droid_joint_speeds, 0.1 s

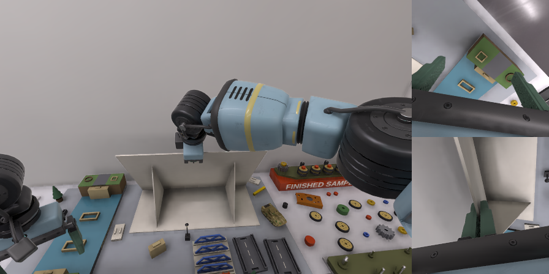R joints 123 0 -105 64 -94 68 -28, 636 38 1116, 50 5 -86, -86 -6 -51, 3. L joints 115 70 -97 124 -86 89 -92, 377 324 1029, -1 -1 -100, -56 83 0, 110. Torso joints 480. Base. Head 0 27. Camera 152 0 1432, 89 0 -46, 0 -100 0

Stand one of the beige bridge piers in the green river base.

[0.00, 0.00, 0.00, 0.00, 0.00, 0.00, 0.00, 0.96, 0.00, 0.00, 0.00, 0.00, 0.00, 0.00, 0.00, 0.00, 0.000, 0.000, 0.000, 0.00, 0.00, 0.00]
